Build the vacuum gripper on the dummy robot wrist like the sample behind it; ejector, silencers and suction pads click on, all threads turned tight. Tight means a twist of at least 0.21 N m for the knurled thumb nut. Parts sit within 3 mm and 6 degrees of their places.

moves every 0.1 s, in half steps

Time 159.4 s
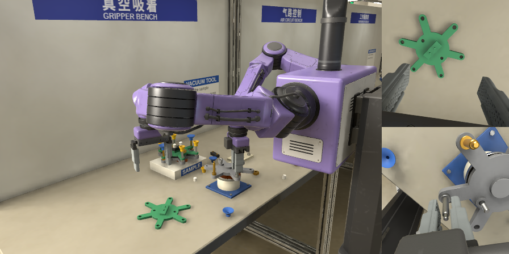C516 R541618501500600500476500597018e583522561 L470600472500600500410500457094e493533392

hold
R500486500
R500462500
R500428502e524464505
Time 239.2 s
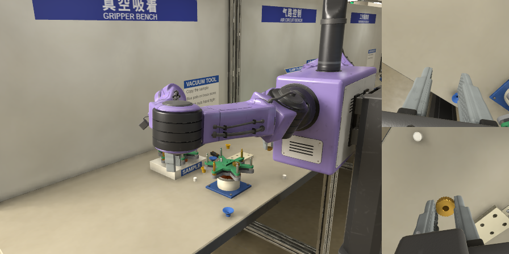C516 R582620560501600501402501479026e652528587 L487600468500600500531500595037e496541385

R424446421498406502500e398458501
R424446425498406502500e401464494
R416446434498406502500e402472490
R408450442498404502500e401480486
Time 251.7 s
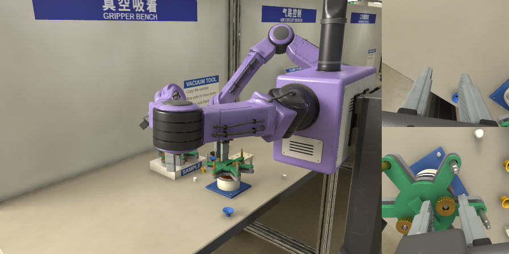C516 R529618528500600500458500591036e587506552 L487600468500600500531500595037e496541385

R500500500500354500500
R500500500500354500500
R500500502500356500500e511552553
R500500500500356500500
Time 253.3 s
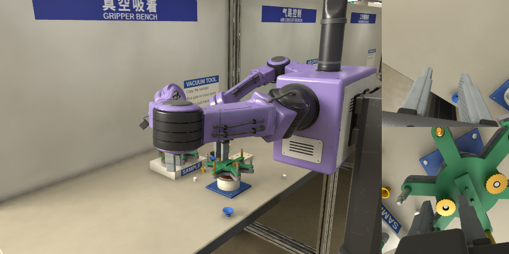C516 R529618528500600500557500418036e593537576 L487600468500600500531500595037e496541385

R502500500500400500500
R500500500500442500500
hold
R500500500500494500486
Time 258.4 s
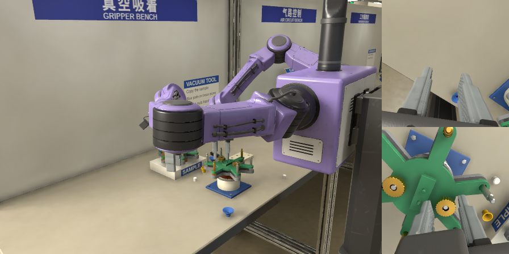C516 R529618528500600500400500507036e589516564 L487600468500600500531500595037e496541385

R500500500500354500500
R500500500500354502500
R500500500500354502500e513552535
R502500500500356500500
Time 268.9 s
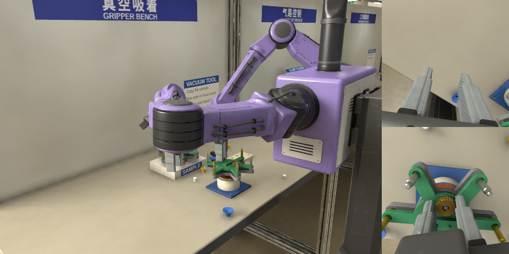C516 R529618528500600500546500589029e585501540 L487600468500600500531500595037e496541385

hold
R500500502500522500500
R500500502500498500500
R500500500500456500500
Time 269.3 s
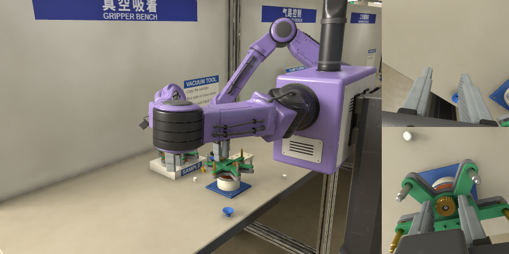C516 R529618529500600500573500568036e584501538 L487600468500600500531500595037e496541385

R500500500500412500500
R500500500500376500500
R500500502500360500500
R500500502500354500500
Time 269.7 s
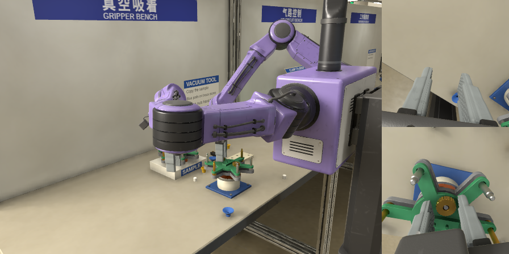C516 R529618528500600500526500597036e585503545 L487600468500600500531500595037e496541385

R500500500500354500500e512538570
R500500500500354500500
R500500500500354500500
R500500502500354500500e514548562
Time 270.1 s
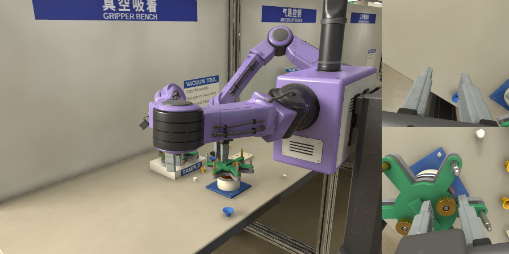C516 R529618528500600500448500586036e587509556 L487600468500600500531500595037e496541385

R500500502500354500500
R500500500500354502500
R500500500500352502500e512554549
R502500500500352502500
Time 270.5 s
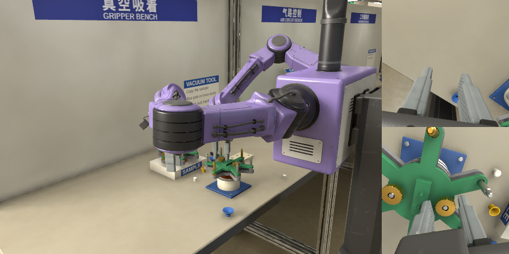C516 R529618528500600500402500522036e589517564 L487600468500600500531500595037e496541385

R502500500500352500500
R502500502500354500500e511552535
R500502500500354500500
R500502500500354500500
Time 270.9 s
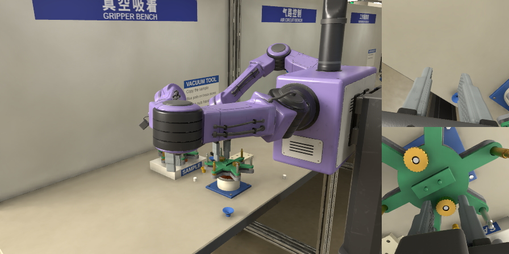C516 R529618528500600500417500444036e591525571 L487600468500600500531500595037e496541385

R500500500500354502500e511550527
R500500500500354502500
R500500500500352502500e512550523
R500500500500352500500
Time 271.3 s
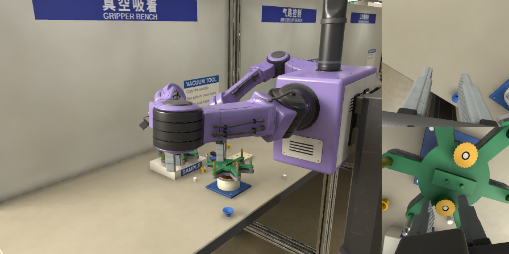C516 R529618528500600500483500402036e593533574 L487600468500600500531500595037e496541385

R500500500500360500500e505548513
R500500500500398500500
R500500500500442500500
hold
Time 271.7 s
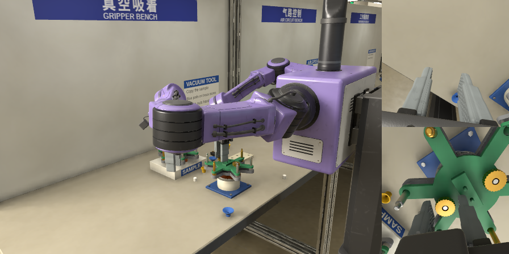C516 R529618528500600500544500410036e593539576 L487600468500600500531500595037e496541385

R500500500500494500483
hold
R500500500500500500500
hold
R500500500500500500493
R502500500500500500504
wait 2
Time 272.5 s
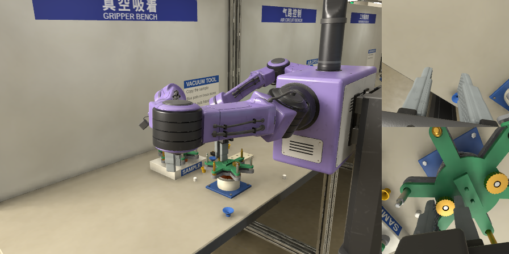C516 R529618528500600500547500411025e594539576 L487600468500600500531500595037e496541385

hold
hold
R500500500500546500500
R500500500500592500500e494474491
R500500500500630500500
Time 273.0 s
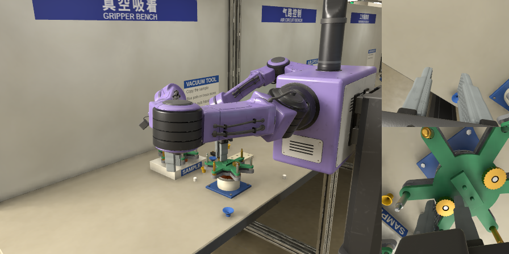C516 R529618528500600500530500404025e593537576 L487600468500600500531500595037e496541385

R500500500500646500500e495458487
R500500500500650500500
R500500500500650500500
R500500500500650500500e491450476
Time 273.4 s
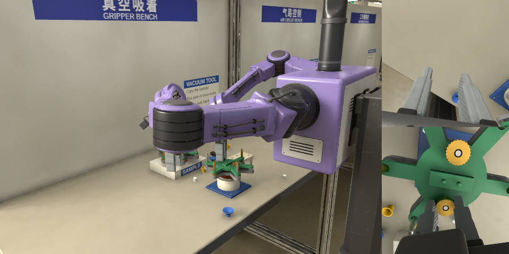C516 R529618528500600500452500412025e592530573 L487600468500600500531500595037e496541385

R500500500500646500500
R500500500500628500500e491460476
R500500500500606500500
R500500500500588500500
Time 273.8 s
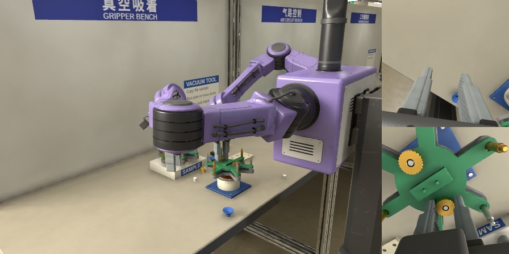C516 R529618528500600499406499467025e591523569 L487600468500600500531500595037e496541385

R500500500500578500500
R500500500500574500500e494478480
R500500500500574498500
R500500500500574498500
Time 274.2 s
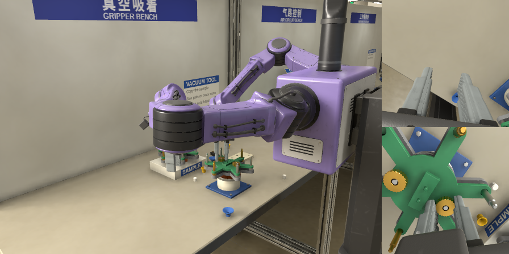C516 R529618528499600500400499509025e590519566 L487600468500600500531500595037e496541385

R500500500500574500500
R500500500500572500500e492478478
R500500500500572500500
R500500500500572500500
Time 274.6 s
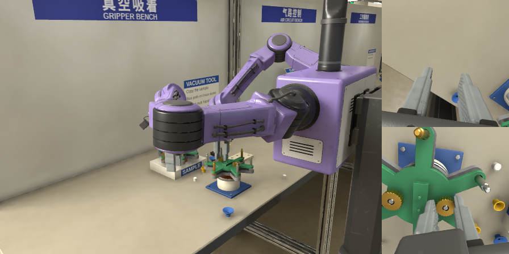C516 R529618528500600500412500548025e589515562 L487600468500600500531500595037e496541385

R500500500500574500500
R500500500500574500500
R500500500500574500500e494478472
R500500500500574500500
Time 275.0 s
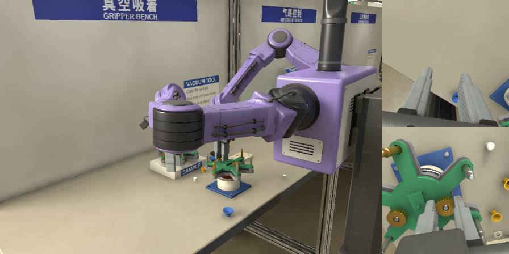C516 R529618528499600500438500579025e588510558 L487600468500600500531500595037e496541385

R500500500500574498500
R500500500500574498500
R500500500500574500500
R500500500500574500500e494480468
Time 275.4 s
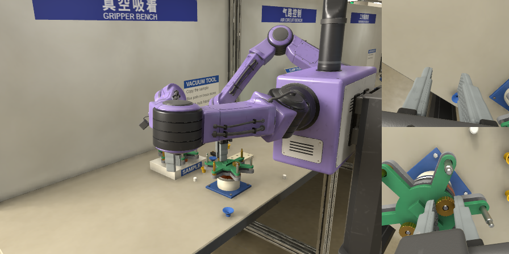C516 R529618528500600500473500596026e586507553 L487600468500600500531500595037e496541385

R500500500500494500500
hold
hold
hold
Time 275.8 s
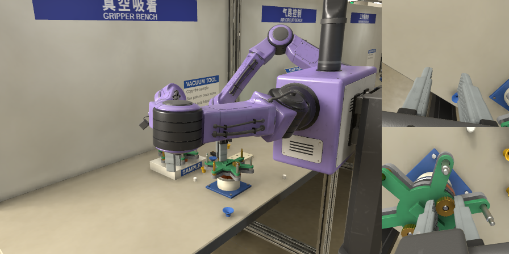C516 R529618528500600500473500596026e586507553 L487600468500600500531500595037e496541385

hold
R500500500500514500500
R500500500500526500500
R502500500500528500500
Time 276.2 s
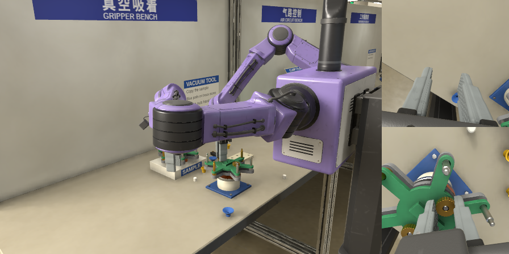C516 R529618528500600500475500597026e586507552 L487600468500600500531500595037e496541385

hold
hold
R500500500500506500500
hold
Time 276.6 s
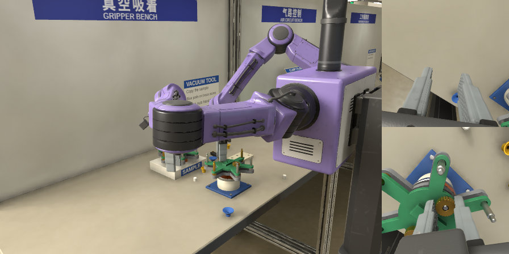C516 R529618528500600500483500598026e586506551 L487600468500600500531500595037e496541385

hold
hold
R500500500500502500511
hold
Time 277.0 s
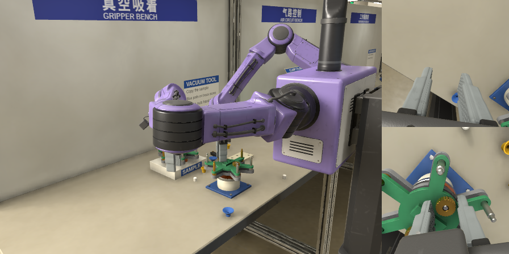C516 R529618528500600500484500599037e586506551 L487600468500600500531500595037e496541385

hold
hold
R500488500
R500466500
R501440513
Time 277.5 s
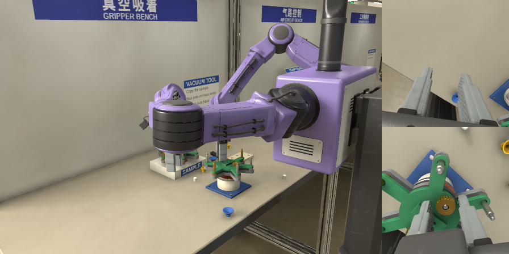C516 R529617528500600500484500599037e587505551 L487600468500600500531500595037e496541385

R501422535500498500500
R500428567500494500500
R499450602500488500500e549502559
R498478626500486500533e543522570
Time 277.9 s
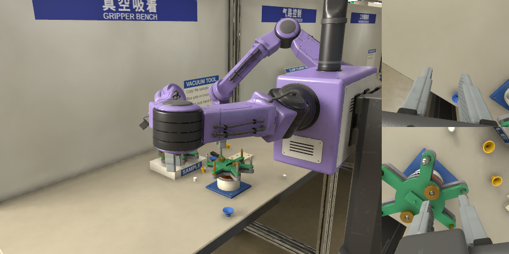C516 R529606536500600500481500598037e594501556 L487600468500600500531500595037e496541385

R498502640500484500500
R500518641500484498500
R498530638500484500500
R499544635502484500500
